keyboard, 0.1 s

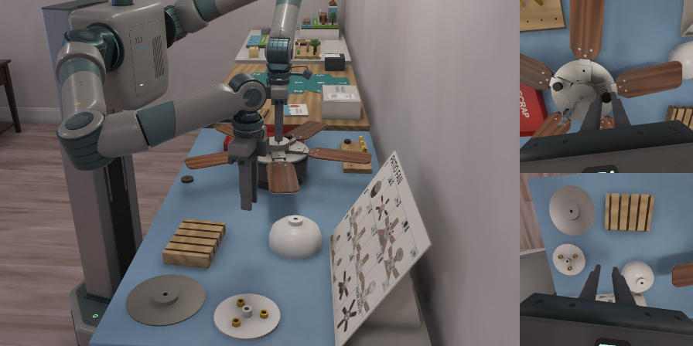R -31 573 1057, 0 100 0, 31 0 95, 28. L 51 585 1501, 0 100 0, -2 0 -100, 21. Base. Camera 771, -1 43 90, 100 1 0

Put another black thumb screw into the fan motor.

L> d1 f3 s1 q4 x21
